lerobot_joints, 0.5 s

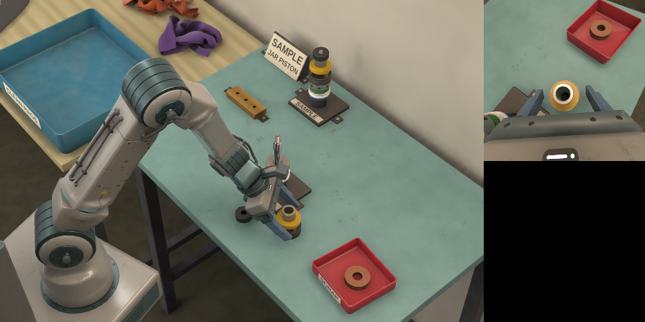R joints 45 30 23 131 -104 34 -41, 445 -281 40, 22 -54 -81, -93 -36 -1, 84. Torso joints 516. Camera -535 -871 1455, 55 40 -73, 55 -83 -4
{"j1.pos": 45.3, "j2.pos": 29.8, "j3.pos": 22.6, "j4.pos": 131.0, "j5.pos": -104.5, "j6.pos": 34.0, "j7.pos": -40.8, "grip.pos": 76, "t1.pos": 515.9}

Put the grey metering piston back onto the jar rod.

{"j1.pos": 45.1, "j2.pos": 32.5, "j3.pos": 22.4, "j4.pos": 130.9, "j5.pos": -108.5, "j6.pos": 35.3, "j7.pos": -36.8, "grip.pos": 76, "t1.pos": 515.9}
